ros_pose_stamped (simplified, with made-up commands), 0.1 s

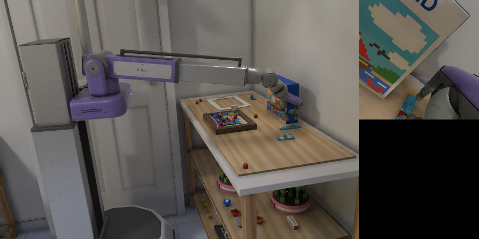R 889 -97 58, 0 0 -100, 100 9 0, 11, tips 15 27 122, 15 69 123, 6 36 86, -9 32 78, -18 32 70. Base. Camera 384 -1516 582, 0 95 -33, 100 -3 -8
pose: {position: {x: 0.8888, y: -0.0970, z: 0.0581}, orientation: {x: 0.673, y: 0.739, z: 0.000, w: 0.002}}
gripper: {position: 0.0110}
thumb: {thumb_x: 0.0154, thumb_y: 0.0266, thumb_z: 0.1221}
index: {index_x: 0.0152, index_y: 0.0691, index_z: 0.1230}
middle: {middle_x: 0.0062, middle_y: 0.0360, middle_z: 0.0864}
ring: {ring_x: -0.0086, ring_y: 0.0315, ring_z: 0.0781}
little: {little_x: -0.0183, little_y: 0.0320, little_z: 0.0703}
base: {forward: 0.0000, left: 0.0000, turn_left: 0.000}

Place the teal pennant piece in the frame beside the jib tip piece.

pose: {position: {x: 0.8897, y: -0.0956, z: 0.0405}, orientation: {x: 0.676, y: 0.737, z: -0.001, w: 0.001}}
gripper: {position: 0.0030}
thumb: {thumb_x: 0.0154, thumb_y: 0.0315, thumb_z: 0.1221}
index: {index_x: 0.0162, index_y: 0.0622, index_z: 0.1220}
middle: {middle_x: 0.0061, middle_y: 0.0361, middle_z: 0.0865}
ring: {ring_x: -0.0085, ring_y: 0.0309, ring_z: 0.0767}
little: {little_x: -0.0180, little_y: 0.0321, little_z: 0.0708}
base: {forward: -0.0001, left: 0.0002, turn_left: 0.000}
